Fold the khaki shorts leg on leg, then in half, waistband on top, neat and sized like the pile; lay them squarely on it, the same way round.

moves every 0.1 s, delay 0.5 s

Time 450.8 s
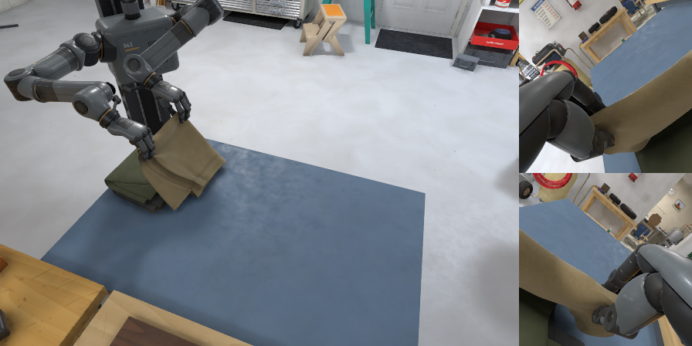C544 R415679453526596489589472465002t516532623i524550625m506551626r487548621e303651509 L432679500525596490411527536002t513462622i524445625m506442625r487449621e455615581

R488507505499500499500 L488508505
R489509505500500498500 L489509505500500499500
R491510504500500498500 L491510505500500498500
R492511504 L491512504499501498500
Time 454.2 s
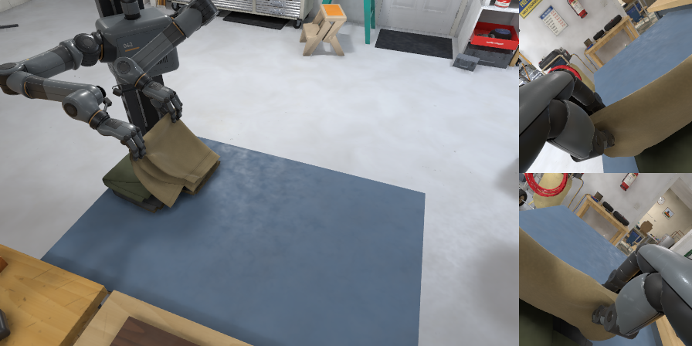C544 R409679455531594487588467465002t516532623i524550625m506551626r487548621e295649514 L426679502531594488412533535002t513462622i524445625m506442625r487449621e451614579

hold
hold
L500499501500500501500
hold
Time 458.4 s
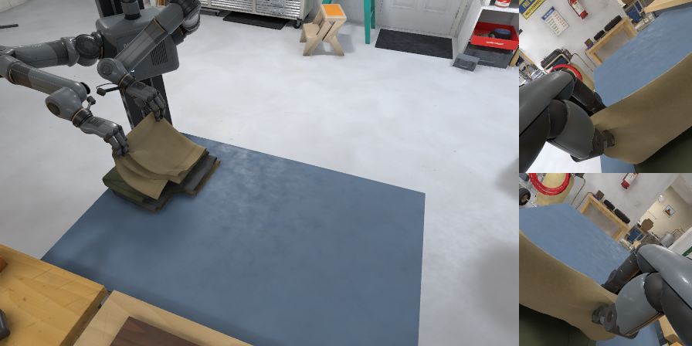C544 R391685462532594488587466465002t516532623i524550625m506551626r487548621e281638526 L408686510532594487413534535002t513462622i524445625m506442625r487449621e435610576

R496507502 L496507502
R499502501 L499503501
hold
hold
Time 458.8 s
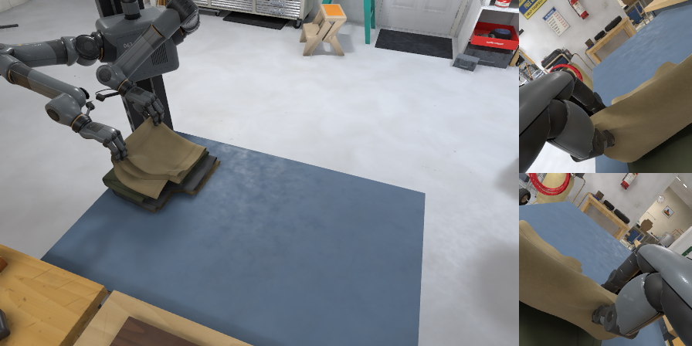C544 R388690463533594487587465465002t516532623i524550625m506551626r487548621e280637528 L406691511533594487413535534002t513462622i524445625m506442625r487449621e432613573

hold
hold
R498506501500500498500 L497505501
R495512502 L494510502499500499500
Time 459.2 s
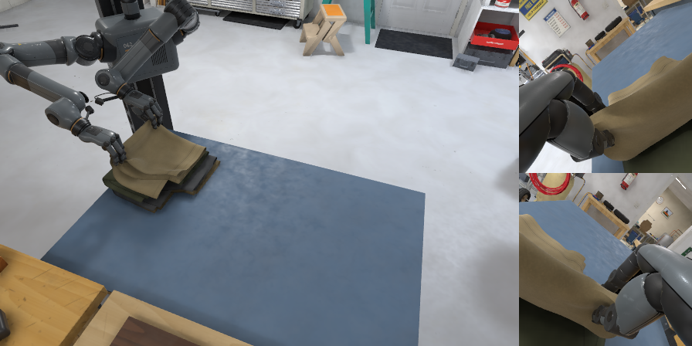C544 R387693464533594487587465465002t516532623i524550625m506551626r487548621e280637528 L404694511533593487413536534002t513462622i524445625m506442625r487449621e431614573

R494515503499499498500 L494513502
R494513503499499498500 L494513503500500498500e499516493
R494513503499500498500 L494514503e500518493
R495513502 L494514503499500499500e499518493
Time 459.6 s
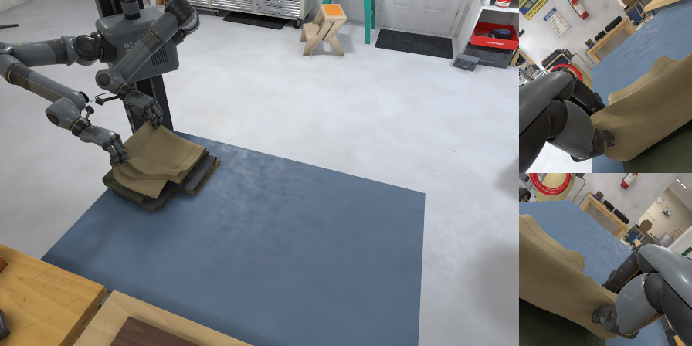C544 R387694464534593487586464465002t516532623i524550625m506551626r487548621e280637528 L404695511533593487413536534002t513462622i524445625m506442625r487449621e431615572

R496513502500500499500 L495512502e498514495
R496512502500500498500 L496511502499501498500e496511496
R496512502499500498500 L497511502e496511496
R497510501 L497511502499500499500e497512496
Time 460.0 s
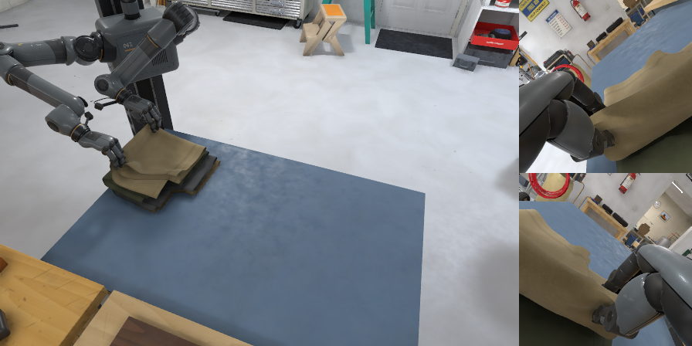C544 R384700465536592486586461466002t516532623i524550625m506551626r487548621e279637530 L401701512535593486414538534002t513462622i524445625m506442625r487449621e429621570

R497512502500500499500 L497512501499500499500e498515496
R498511501500500498500 L498513501500500499500e499516496
R499508500 L499510501
hold
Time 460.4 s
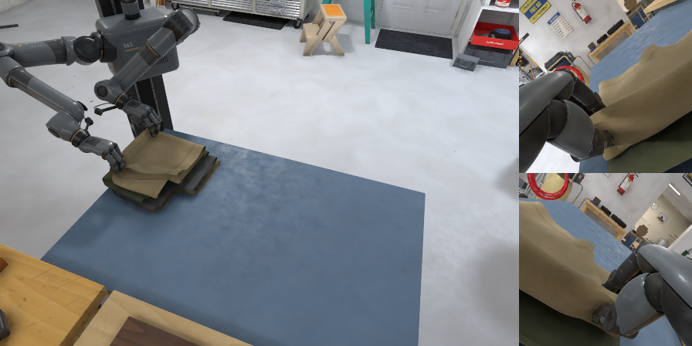C544 R382706466538591485585459466002t516532623i524550625m506551626r487548621e278638530 L399706513538591485415541534002t513462622i524445625m506442626r487449621e428626568

hold
hold
hold
hold
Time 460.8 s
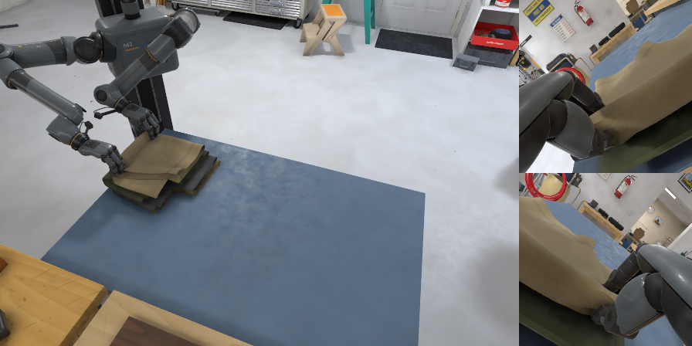C544 R381708466540590484584457467002t516532623i524550625m506552626r487548621e278639530 L398708513539590483416543533002t513461622i524444625m506442626r487449621e428631566

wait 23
R500504500501500501500t506539482i498477488m500486492r500502501 L501503500t508465482i498522489m500514493r500503499
R499502501501500502500t502517496i500499499m500506500r498518505 L501501501502500500500t505488497i500502500m500496500r499486504
R499500501t501479503i503535503m500538502r497540505 L501499501t503528504i503469503m500473503r497462505
R499499500t501457499i505553498m500548499r495550500 L501498500t504549500i504453499m500459500r495449500
R500498500t501450497i505552495m500541498 L501497500t503554497i504455496m500457497
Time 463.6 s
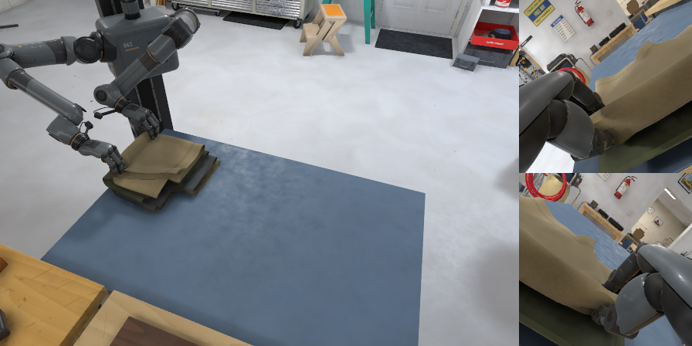C544 R381708466540590484584457467002t516532623i524550625m506552626r487548621e278639530 L398709513539590483416543533002t513461622i524444625m506442626r487449621e428631566

R499500501t501456491i503528495 L499499501t502547490m500474496
R499500500t501472490i501508498m500511498r499510497 Lt501523493i501492498m500489498r499492497
R498500500t501482492 L499499500t499502499
Rt499500500m500503499 L499498500t499493503
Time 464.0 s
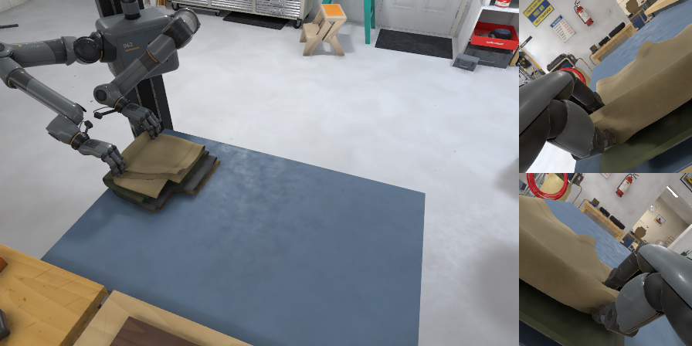C544 R381707466539591485584458466026t517528625i525568628m506573629r485575627e278638530 L398708514539591485416542534027t516471625i526428628m506426628r485425626e428631566

R500498501t499510504i500499500 L499498501t499492503m500501500r500499500
R499499501t499513505 L499499501
R499499501t500508503 L499499501
R499499501 L499499500
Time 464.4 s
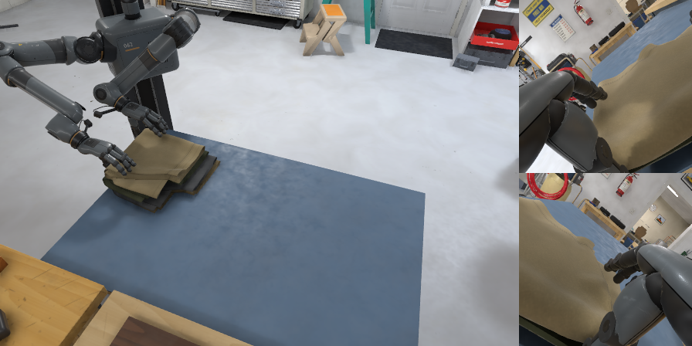C544 R381707466539591485585459466096t518478618i529607623m506605625r482604622e278637531 L398707514539591485416542534096t518522618i529394623m506392625r482395621e428630567

R499498501 L499498500
R499498500 L499498501
R499498500 L499499501
R499499501 L498499501
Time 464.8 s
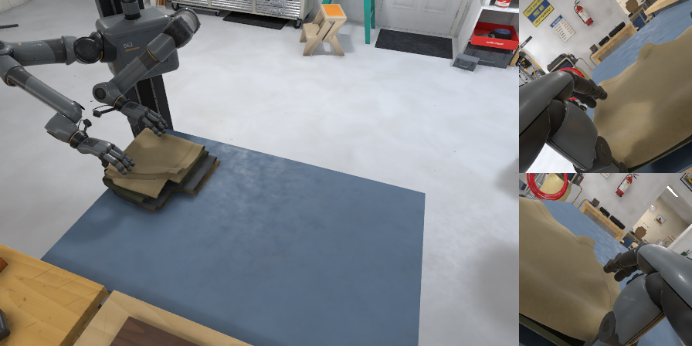C544 R380706467539591485584458466096t517485621i529606623m506607625r482607621e277637531 L398707514539591485416542534096t517513622i529394623m506393625r482393621e428630567

R499499501
R499499501 L499499500
R499499501 L499498500
R499499500 L499498501
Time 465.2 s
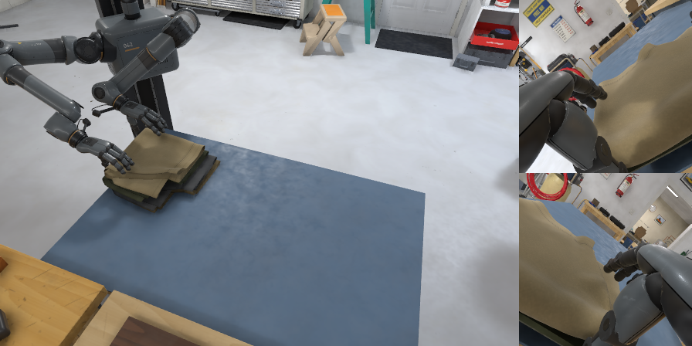C544 R380706467539591485584458466096t517486621i529606623m506607625r482607621e277636532 L397706514539591485416542534096t517513622i529394623m506393625r482393621e428630567

R499498500 L499499501
R498498501 L499499501
L499499501
R499499500 L499499501
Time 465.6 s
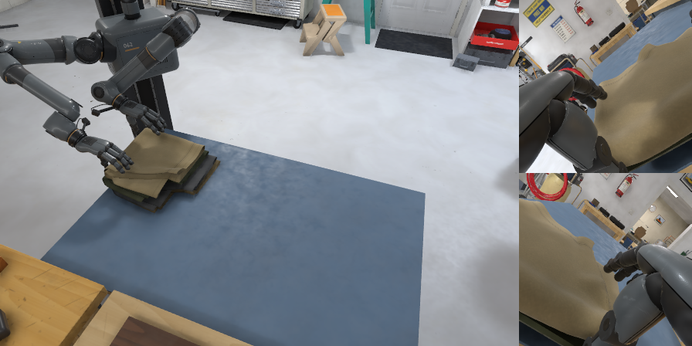C544 R379705467539591485584458466096t517486621i529606623m506607625r482607621e277635532 L396705514539591485416542534096t517513622i529394623m506393625r482393621e427630567

R499499500 L499499500e503505499
R499498500 L499498500e503505499
R499498501
L499499501
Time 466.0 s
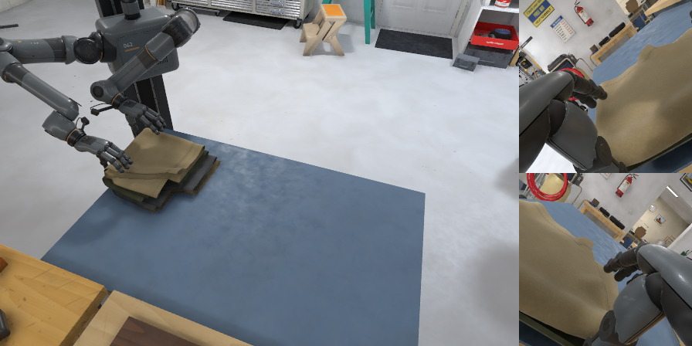C544 R378704467539591485584458466096t517486621i529606623m506607625r482607621e277634532 L396705514539591485416542534096t517513622i529394623m506393625r482393621e427630567

R499499501 L499499501
R499498500 L498499501
R499498500 L499498501
R499499501 L499498501
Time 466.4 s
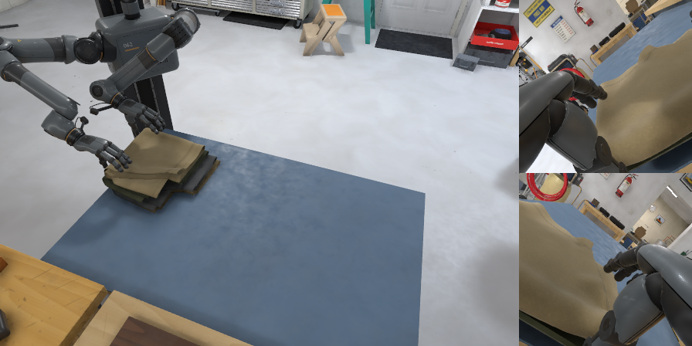C544 R378704467539591485584458466096t517486621i529606623m506607625r482607621e277633533 L396704514539591485416542534096t517513622i529394623m506393625r482393621e428631566

R499499501
hold
hold
L500500500
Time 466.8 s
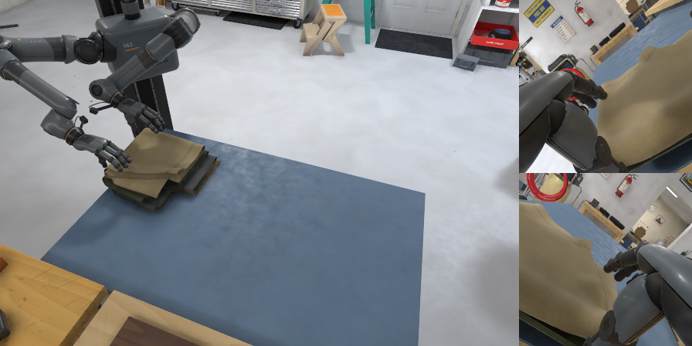C544 R378703468539591485584458466096t517486621i529606623m506607625r482607621e277632533 L395704515539591485416542534096t517513622i529394623m506393625r482393621e428631566

hold
hold
hold
hold
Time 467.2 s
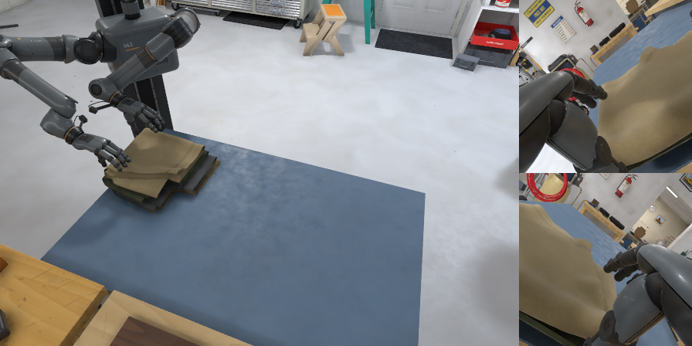C544 R377703468539591485585458466096t517486621i529606623m506607625r482607621e277632533 L395703515539591485416542534096t517513622i529394623m506393625r482393621e428631566

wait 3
R500501500 L501501500
R500503500 L501504500
R500505500 L501505499
R500506500 L501506499
R500506500 L501506500
R501506500 L501505500
R501505500 L501505500
R500505501 L501506500
R501504500 L502504500
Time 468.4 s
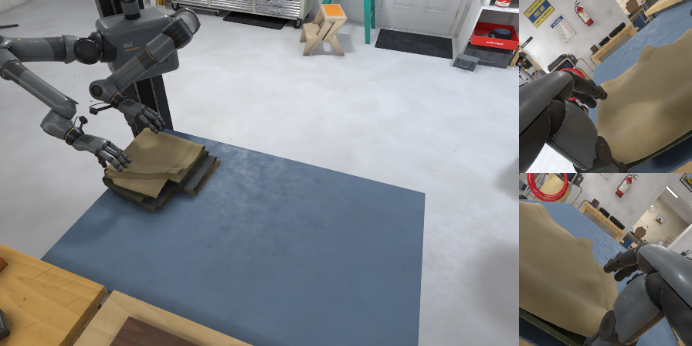C544 R377705468539591485585458466096t517486621i529606623m506607625r482607621e277633533 L395705515539591485416542534096t517513622i529394623m506393625r482393621e427632566

R504502499 L504501499
R505500498 L505500498
R505499498 L505500498e499494501
R505500498 L505500498e499491502
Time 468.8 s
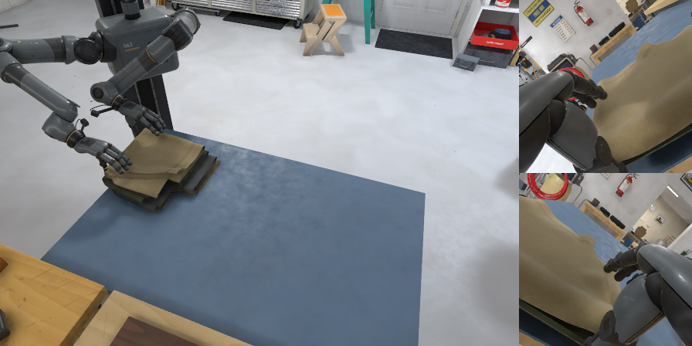C544 R377707468539591485585458466096t517486621i529606623m506607625r482607621e277635532 L396708515539591485416542534096t517513622i529394623m506393625r482393621e427633566

R505500499 L505500499
R505500499 L505500499
R506499498t500502501 L505500498e500493502
R507499498 L506500498e499492502
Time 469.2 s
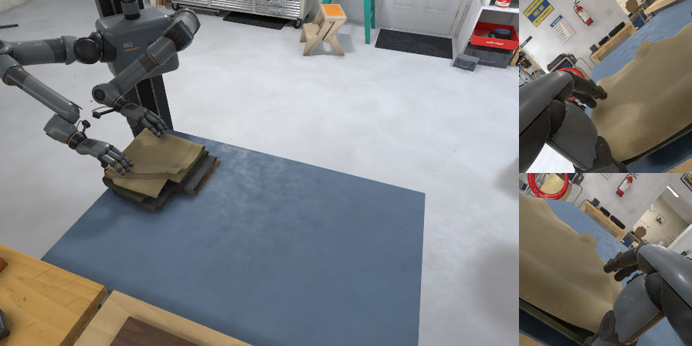C544 R379708467539591485585459466096t517486621i529606623m506607625r482607621e277637531 L397708514539591485416542534096t517513622i529394623m506393625r482393621e428632566

R506500498t500505502 L505499498
R506500499t501506502 L505500498
R506500498t501507502 L506501498
R506500498t501507502 L506500498
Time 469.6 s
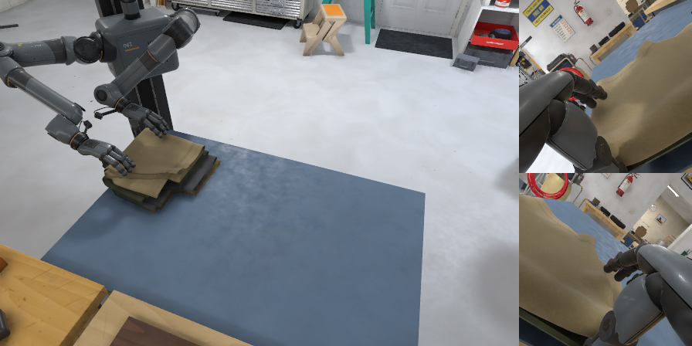C544 R381708466538591485585459466096t517483620i529606623m506607625r482607621e278638530 L399708513539591485416542534096t517513622i529394623m506393625r482393621e428630567

R506500498t501506502 L506500499
R505499498 L506500499
R505500498 L505500498
R505500498t501504501 L505500498
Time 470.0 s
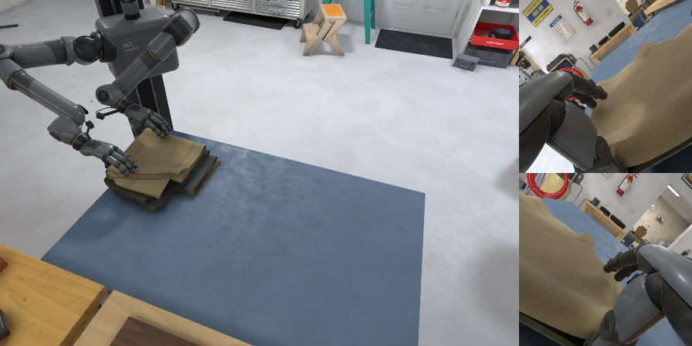C544 R383708465539591485585459466096t516486621i529606623m506607625r482607621e279640528 L402708512539591485416542534096t517513622i529394623m506393625r482393621e429629567

R506500498 L506500498
L505500499
R502500499t501503501 Lt500498501
hold
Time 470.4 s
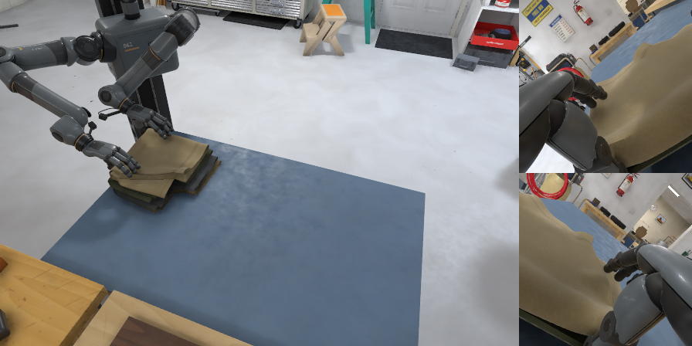C544 R386708465539591485585459466096t517488622i529606623m506607625r482607621e280641527 L404708512539591485416542534096t517514622i529394623m506393625r482393621e430628567

Rt501503501
hold
hold
Rt501503500 Lt500498501
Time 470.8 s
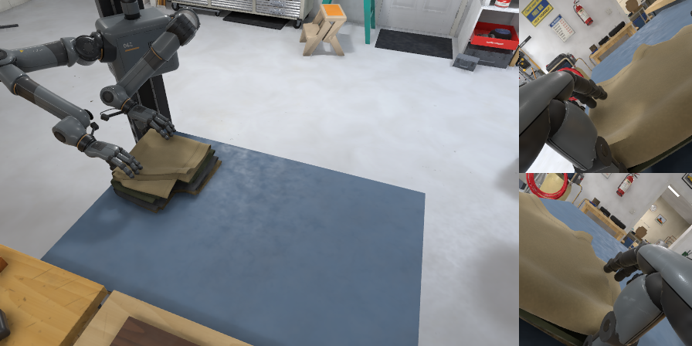C544 R387708464539591485585458466096t517489622i529606623m506607625r482607621e280643526 L405708511539591485416542534096t517514621i529394623m506393625r482393621e431628567

hold
hold
Rt501503501 Lt500498501
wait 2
Rt500502500
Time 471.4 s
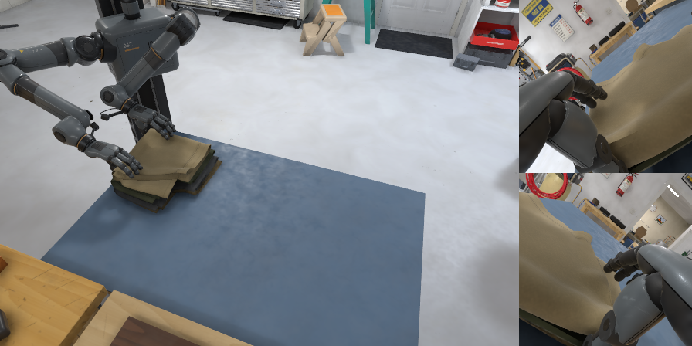C544 R387708464539591485584458466096t517489622i529606623m506607625r482607621e280643526 L405708511539591485416542534096t517513622i529394623m506393625r482393621e431628567

hold
hold
hold
hold
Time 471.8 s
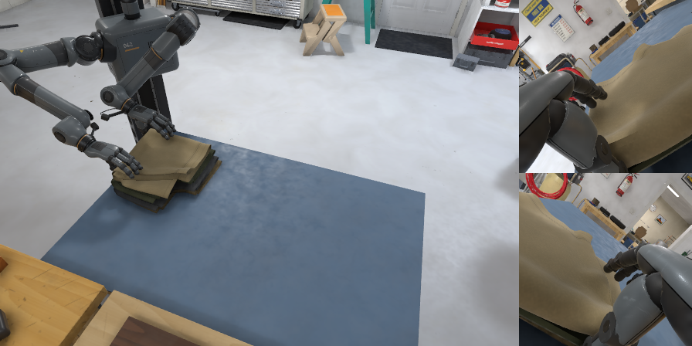C544 R387708464539591485584458466096t518490622i529606623m506607625r482607621e280643526 L405708511539591485416542534096t517513622i529394623m506393625r482393621e431628567

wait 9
R501499500 L502500499
R502499500t499502500 L504500499
L505500498
R502500499 L505500498t500499500
R503500499 L505500498
R503500499e502499498 L504500499t500498500
R502501499 L504500499t500498500
R502500499t501501501 L505500498t500499500
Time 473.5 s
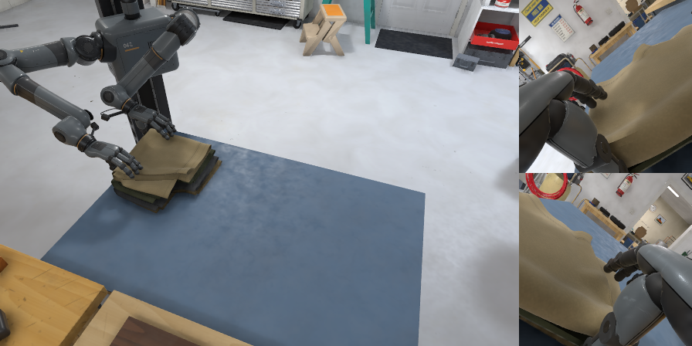C544 R387708464539591485584458466096t517491622i529606623m506607625r482607621e280643526 L406708511539591485416542534096t517513622i529394623m506393625r482393621e432628568

R502500499 L505500498t500500501
R502500499 L504500498t500500501
L503500499t500499500
Lt500499499
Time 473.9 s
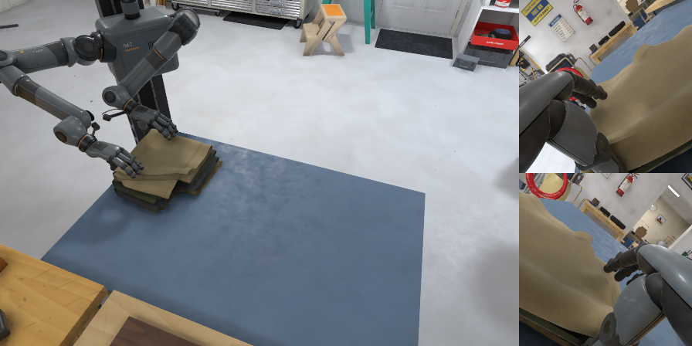C544 R388708463539591485584458466096t517491622i529606623m506607625r482607621e281643525 L408708510539591485416542534096t517516620i529394623m506393625r482393621e433628568

Lt500498500
Lt500497501
Lt500496502
hold
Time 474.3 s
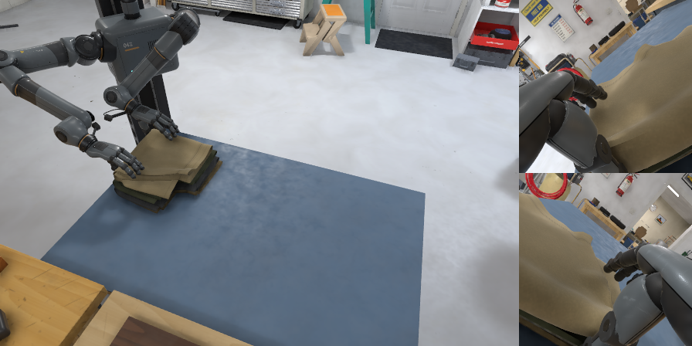C544 R389708463539591485584458466096t518490622i529606623m506607625r482607621e281643525 L409708509539591485416542534096t516519619i529394623m506393625r482393621e434628568

Rt499501500
Lt501497501
Lt501497501
Lt501495502
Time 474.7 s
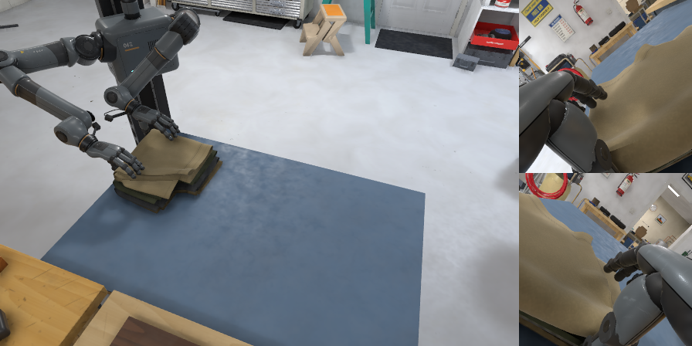C544 R389708463539591485585459466096t518491622i529606623m506607625r482607621e281643525 L409708509539591485416542534096t516518619i529394623m506393625r482393621e434628568

Lt501494502
Lt501493503
Rt500501500 Lt501492503
Rt500497500 Lt502493502
R501500500t500496500 Lt502492502
Rt500496500
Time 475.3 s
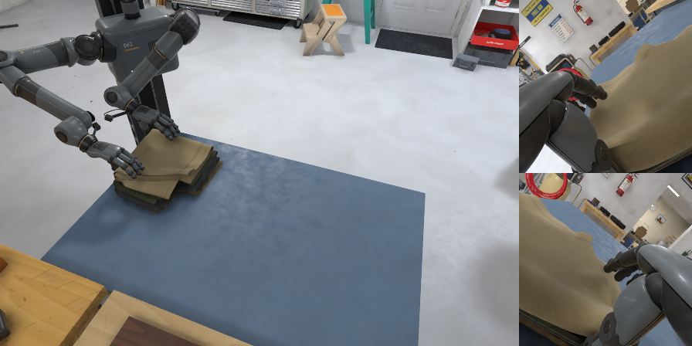C544 R389708463539591485584458466096t517491622i529606623m506607625r482607621e281643525 L409708509539591485416542534096t516516620i529394623m506393625r482393621e434628568

hold
hold
hold
hold
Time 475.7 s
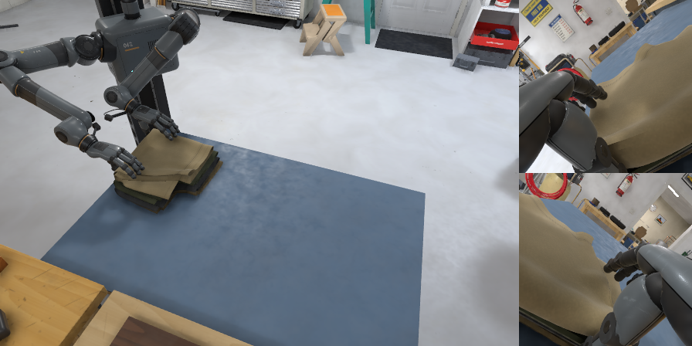C544 R389708463539591485584458466096t517489622i529606623m506607625r482607621e281644525 L409708510539591485416542534096t517511622i529394623m506393625r482393621e434627568

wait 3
Lt502497501
hold
hold
R497500501 L497500501
R492499503 L492499503t502498501
R489498504 L488498505t501499500
R489498504 L486498506t499503499
R489498504 L487499505t498505499
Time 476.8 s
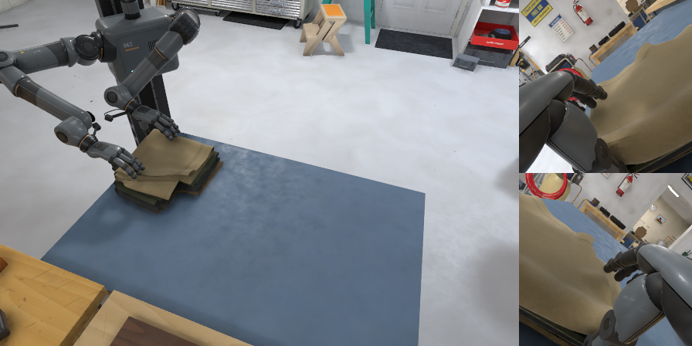C544 R389708463539591485584458466096t517487622i529606623m506607625r482607621e281644525 L409708509539591485416542534096t517510623i529394623m506393625r482393621e434627568

R490499505 L488499505
R493496503501500501500 L491496504501500501500e493494501
R496492500501500503500 L495492503501500503500e496488503
R496488499501500504500 L498488502502501504500e499483505
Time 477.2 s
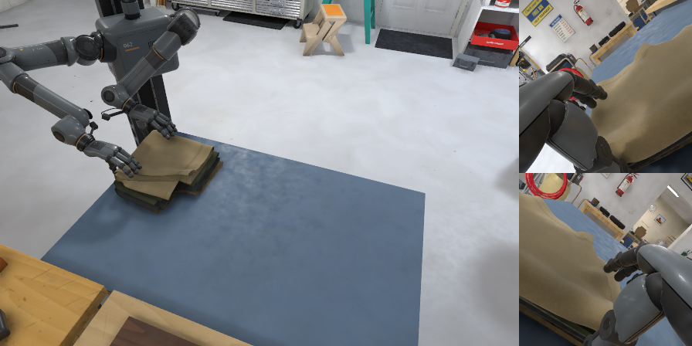C544 R385707464539591485584458466096t517487622i529606623m506607625r482607621e280640527 L405707511539591485416542534096t519508623i529394623m506393625r482393621e431628567

R497486499502500504500 L498486503502501504500e503483506
R497484498502500505500 L497484503502501505500e507486506
R495483497502500506500 L497483504503501506500
R495481497503501506500 L497481503503502506500
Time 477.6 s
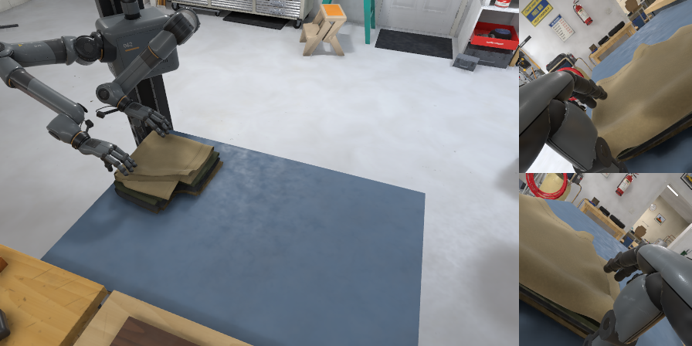C544 R382705465537592485585460466096t517487622i529606623m506607625r482607621e278637530 L401706513538592486415540534096t517513622i529394623m506393625r482393621e429626568

R495481497503501506500 L498480504503502506500
R495480497502500506500 L497480504503501506500
R495480497502500506500 L497480504503501506500e508485509
R495481496503501506500 L497481504503501506500e503479511
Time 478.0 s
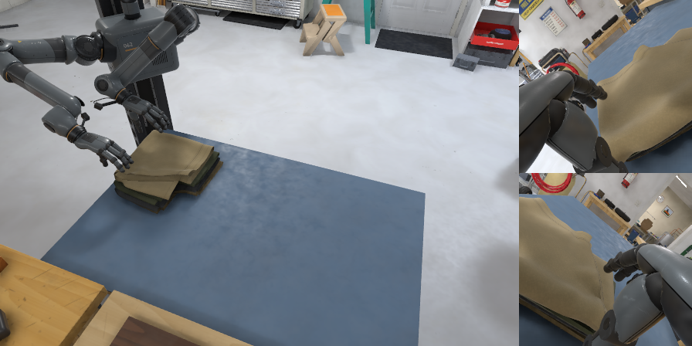C544 R379698465529595488588468464096t517487622i529606623m506607625r482607621e278634531 L399698514529595489413531537096t517512622i529394623m506393625r482393621e432619570

R496482497503501506500 L497481503502501506500e504481511
R496483498502500506500 L497482503502501505500
R496484498502500505500 L497484503503502505500
R497486497501500504500 L498487502502501504500
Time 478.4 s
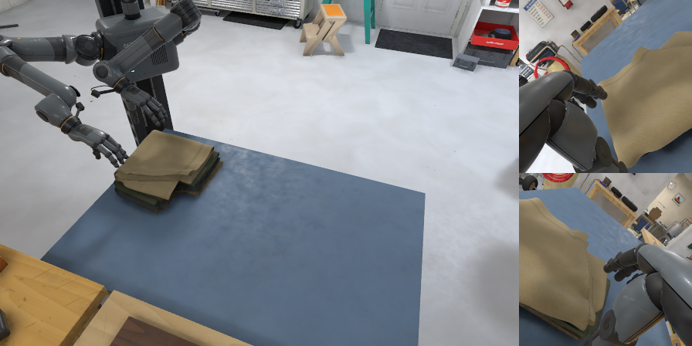C544 R377691464522597491590477463096t517487622i529606623m506607625r482607621e278631532 L398691516521597492411523540096t517512622i529394623m506393625r482393621e437614574

R497489498501500504500 L498489502501501503500
R498493499501500503500 L499493502501501502500
hold
hold
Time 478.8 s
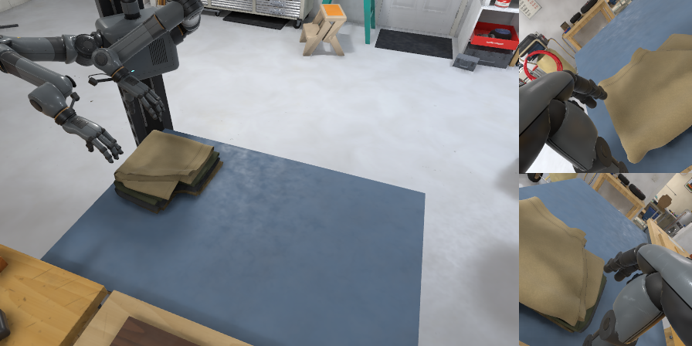C544 R375683463514599495591485461096t517487622i529606623m506607625r482607621e279631531 L396683517513599495411514543096t517512622i529394623m506393625r482393621e439608578

R500500500
hold
L500499500
hold
